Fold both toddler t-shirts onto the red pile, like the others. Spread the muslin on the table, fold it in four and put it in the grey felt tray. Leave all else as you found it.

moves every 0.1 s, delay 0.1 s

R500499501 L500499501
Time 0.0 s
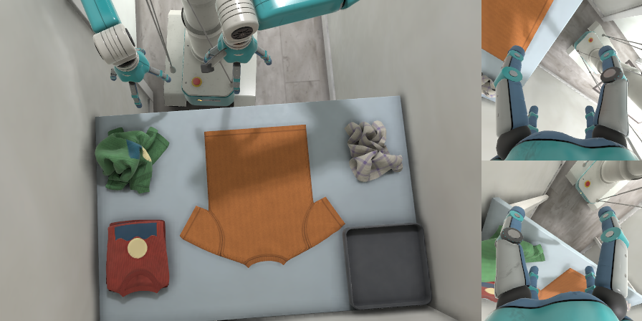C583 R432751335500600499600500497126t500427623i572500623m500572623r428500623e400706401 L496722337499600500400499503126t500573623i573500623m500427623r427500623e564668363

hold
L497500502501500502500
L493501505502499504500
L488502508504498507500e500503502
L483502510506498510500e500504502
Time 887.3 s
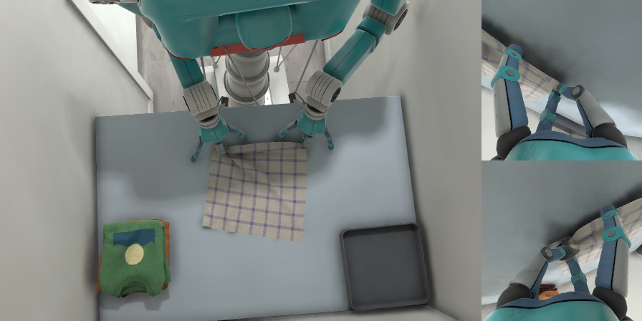C583 R484777292520588456536452420000t500505620i575500622m500510627r416500618e443740381 L545777297492588452515548586000t500498621i575500622m500493628r425500622e593742378

R500499502500499500500
R500499504500497500500
R500499506500496500500
R499498508501494500500
R499498509501493501500
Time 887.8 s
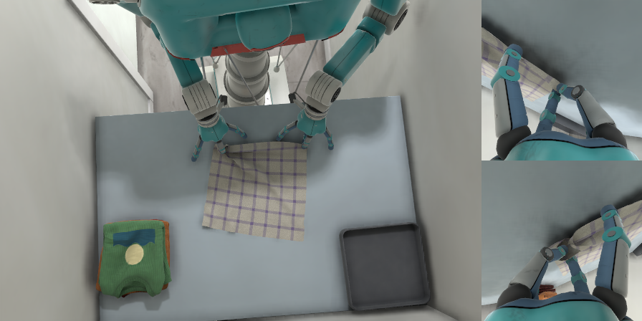C583 R484777294522588457539452422000t500505620i575500622m500510627r416500618e440740382 L545777297492588452515548586000t500498621i575500622m500493628r425500622e593742378

R500499510501492501500
R500499511501492500500
R499499511501492500500
R499499510501492500500
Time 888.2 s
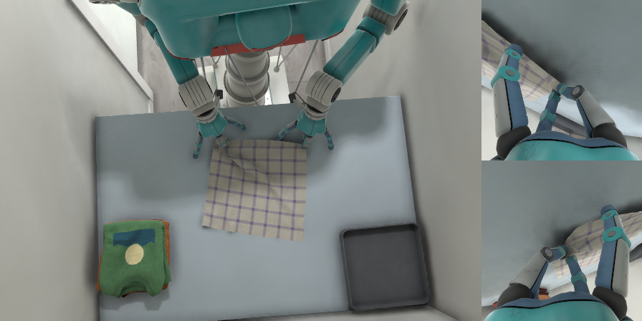C583 R484777298526588461549453426000t500505620i575500622m500510627r416500618e435739383 L545777297492588452515548586000t500498621i575500622m500493628r425500622e593742378

R500499510501492500500
R500499510500493500500
R500499508500494501500
R500499506501495501500
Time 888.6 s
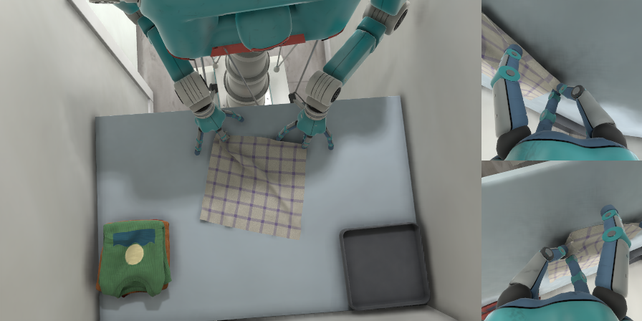C583 R484777302529589464556454431000t500505620i575500622m500510627r416500618e432739384 L545777297492588452515548586000t500498621i575500622m500493628r425500622e593742378

R500499504501496500500
hold
hold
hold
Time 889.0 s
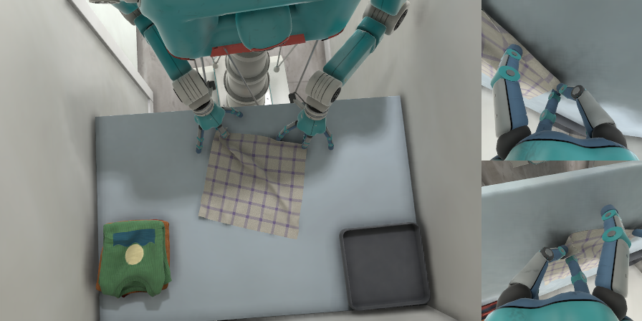C583 R484777304531589467560455434000t500505620i575500622m500510627r416500618e430739383 L545777297492588452515548586000t500498621i575500622m500493628r425500622e593742378

L500499501
L500499503500499500500
L500499506
L500499508501498500500
L501499510501497500500
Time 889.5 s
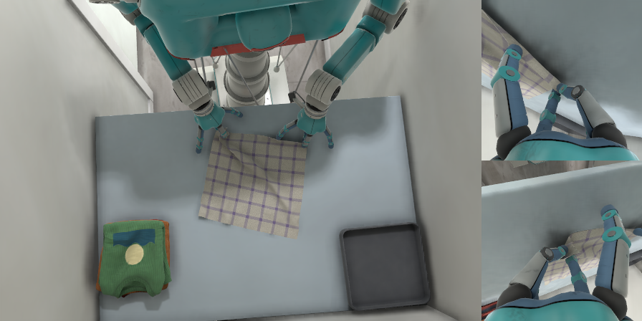C583 R484777304531589467560455434000t500505620i575500622m500510627r416500618e430739383 L545777298493588453514548587000t500498621i575500622m500493628r425500622e593742380

L500499510
L500499511500498500500
L501499511501497500500
L501499510501497500500
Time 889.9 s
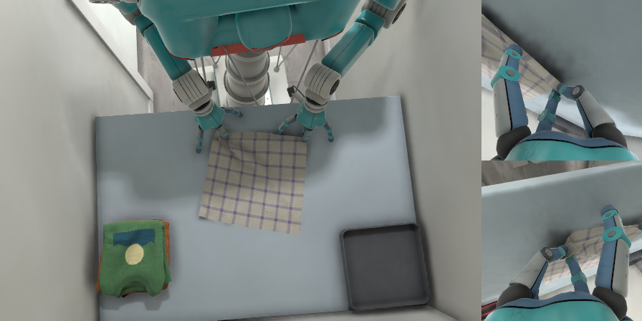C583 R484777304531589467560455434000t500505620i575500622m500510627r416500618e430739383 L545777303494588453510547588000t500498621i575500622m500493628r425500622e592742385

L500499510501498500500
L500499510501498500500
L500499509501498500500
L500499507500498500500
